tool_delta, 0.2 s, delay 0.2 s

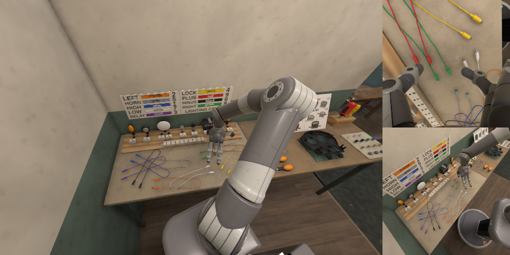R 161 770 571, 2 100 -7, -22 -7 -97, 79, tips 0 -60 176, 30 121 161, 0 42 172, -30 121 161. Base. Camera 891, 0 71 71, 100 0 0

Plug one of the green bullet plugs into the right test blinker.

R429482561498500464469t500516492i500504496m500482488r500504496 B500500500
